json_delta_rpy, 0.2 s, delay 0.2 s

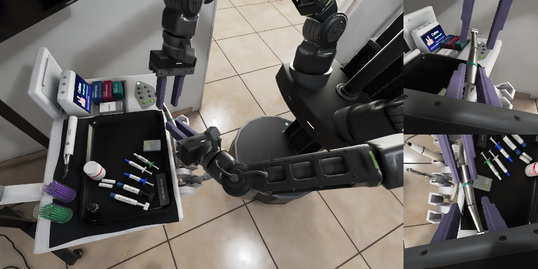R 677 -121 902, 28 26 -92, 93 15 33, 38. L 679 -60 870, 26 -90 -35, -93 -15 -33, 20. Camera 767 231 1364, -27 -41 -87, -91 40 10

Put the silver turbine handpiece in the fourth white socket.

{"right": {"position": {"x": 1.3, "y": 1.8, "z": -4.5}}, "left": {"position": {"x": 0.0, "y": 0.1, "z": 0.0}, "grip": 0.06}}
